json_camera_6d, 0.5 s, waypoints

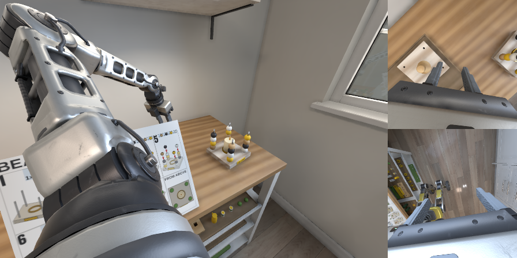R 399 154 -230, 0 87 49, 47 44 -77, 110. L -135 -30 669, 16 67 72, 89 22 -40, 46. Base. Head 62 30. Camera 466, 0 -87 -50
{"right": {"position": [0.399, 0.154, -0.230], "rotation": [0.882, -0.232, 0.410, 0.471, 0.437, -0.767], "gripper": 0.110}, "left": {"position": [-0.135, -0.030, 0.669], "rotation": [0.423, -0.710, 0.563, 0.892, 0.216, -0.397], "gripper": 0.046}, "base": [0.000, 0.000, 0.000], "head": [1.080, 0.518]}

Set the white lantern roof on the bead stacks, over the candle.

{"right": {"position": [0.399, 0.154, -0.230], "rotation": [0.882, -0.233, 0.409, 0.471, 0.436, -0.767], "gripper": 0.110}, "left": {"position": [-0.237, -0.007, 0.691], "rotation": [0.367, -0.766, 0.528, 0.915, 0.197, -0.351], "gripper": 0.046}, "base": [0.000, 0.000, 0.000], "head": [1.078, 0.519]}
